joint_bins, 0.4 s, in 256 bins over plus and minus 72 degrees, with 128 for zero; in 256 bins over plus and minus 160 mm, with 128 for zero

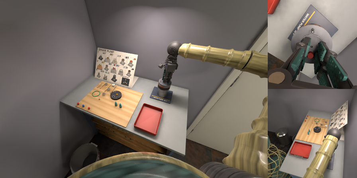R joints 115 66 67 110 -80 -87 -35, 677 -398 1050, -1 0 -100, 97 -25 -1, 19. Torso joints 668. Base. Head -13 43. Camera 131 -20 1522, 71 -16 -68, -23 -97 0

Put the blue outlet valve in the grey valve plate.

129 128 128 128 129 127 128 44 128 128 128 128 128 128
